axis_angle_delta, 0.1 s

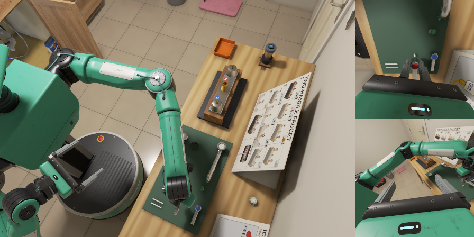R 389 -55 1180, 27 90 -35, 91 -36 -23, 110. L 673 -14 892, 0 1 -100, 98 -19 -1, 23. Base. Camera 798 -145 1937, -24 38 -90, 91 40 -7

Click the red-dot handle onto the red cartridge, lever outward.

right rotation: -0.88 -0.46 -0.11 0.1
left position: -0.1 0.9 4.9; rotation: 0.02 0.01 -1.00 2.8; gripper: 0.0
base: 0.0 0.0 0.0
